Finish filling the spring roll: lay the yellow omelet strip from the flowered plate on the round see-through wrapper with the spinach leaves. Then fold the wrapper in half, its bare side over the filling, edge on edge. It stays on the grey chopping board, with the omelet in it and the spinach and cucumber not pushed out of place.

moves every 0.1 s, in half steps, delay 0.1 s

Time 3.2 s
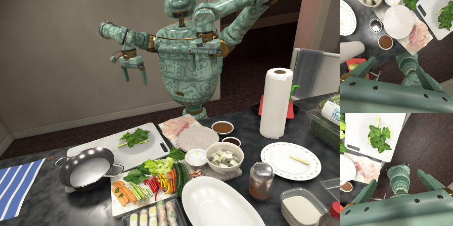C532 R447592486501600500419501558110e410536548 L531581461500600500418500557110e598514484

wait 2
L500502496502502500500
L499506488502506502500e496502494
L499512480504510504500e494500494
R500498502 L499516474506516504500e491502490
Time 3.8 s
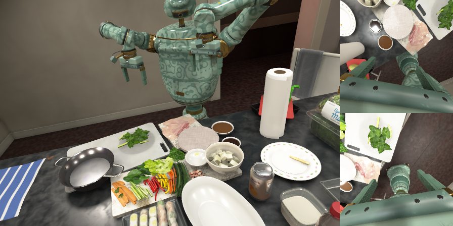C532 R447592486501600500419501558110e410536548 L531582460500600501419499559110e598514483

L502520466506520504500e489504485
L504526456504522504500e487506483
L509532447504524506500e485508481
L515540439504528506500e485508479
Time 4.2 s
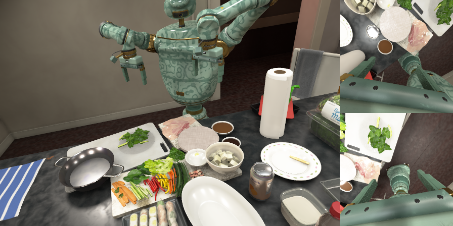C532 R447592486501600500419501558110e410536548 L531586452497600506428494570110e595515480

L520544433500532506500e483508477
L530550426498534506500e483512475
L542554424496534504500e483514475
L554558419494538500500e483514475
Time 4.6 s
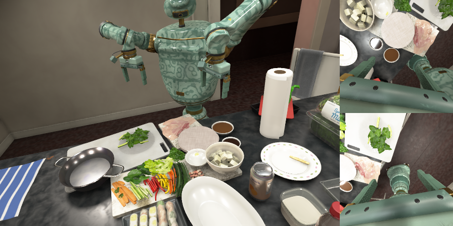C532 R447592486501600500419501558110e410536548 L537598435494599510450489586110e591519473

L566558418490540499500e481516475
L576558420490542495500e481516475
L586556423489544491500e481518475
L594552427487546487500e481518475
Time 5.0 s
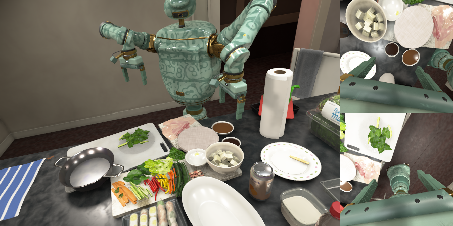C532 R447592486501600500419501558110e410536548 L551611418499600506478494597110e587523467

L602544430487546485500e483518479
L603536436489546481500e483518479
L603528444493544478500e483518481
L599520451495544476500e485516483
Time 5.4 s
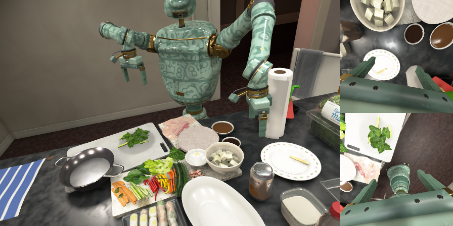C532 R447592486501600500419501558110e410536548 L573621403511599497513501599110e583527462

L594512457495542476500e487514485
L584506463497536478500e487512489
L572502470499532478500e489514489
L559498475499528480500e490510493
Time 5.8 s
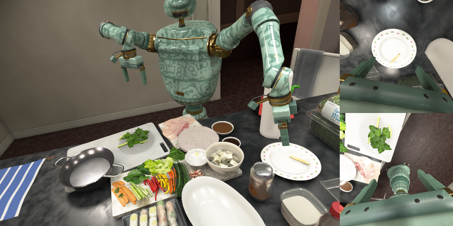C532 R447592486501600500419501558110e410536548 L593624394525596490541499591110e581531459

L547494481499522484500e492506494
L533494488499516488500e494504494
L520496495500508494500e496502496
hold
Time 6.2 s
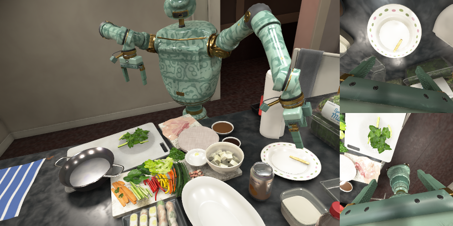C532 R447592486501600500419501558110e410536548 L602623390533593486555494584110e580532458

L500500500
hold
hold
hold
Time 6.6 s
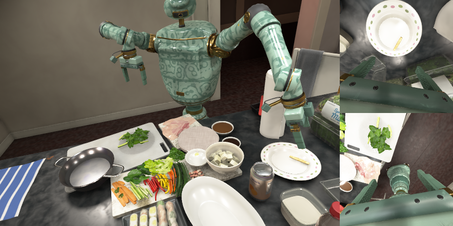C532 R447592486501600500419501558110e410536548 L602623390533593486555493583110e580532458

hold
L500498502
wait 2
L504514502500500500460
L506532502500500500460e518522491
L508546500500500500460e525532489
L510550497500500500460e523536489
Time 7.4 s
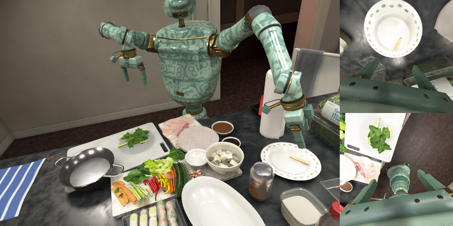C532 R447592486501600500419501558110e410536548 L603626390533593486555493583074e582534457

L508550498500500500466e519538489
L508546500e517536489
L506536500e516528493
L506526500e512522495
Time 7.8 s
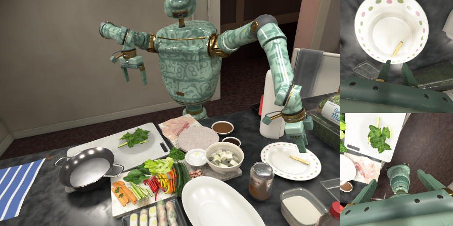C532 R447592486501600500419501558110e410536548 L605639389533593486555493583031e587544454

L504514502e506512498
Le502502500
hold
hold
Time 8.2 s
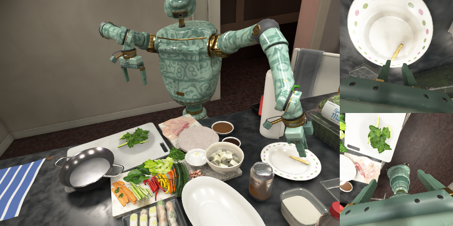C532 R447592486501600500419501558110e410536548 L605641389533593486555493583031e588545454

L498514502502492496503e493518490
L496530500504486494500e491536484
L498536500504486496500e491542482
L500534502502488498500e499538488
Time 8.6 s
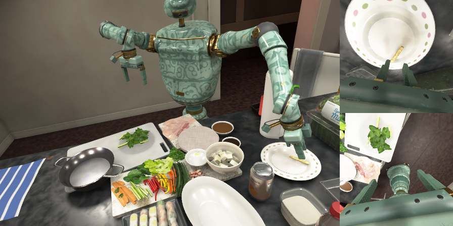C532 R447592486501600500419501558110e410536548 L605645389537592490549490587034e586551452

L500528502500494498500
L500518500
L498510500500500500500
hold
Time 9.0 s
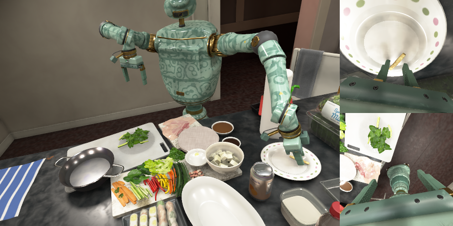C532 R447592486501600500419501558110e410536548 L605651389538592492545489589034e586556451

L500502502
hold
L500502502500500500497
hold
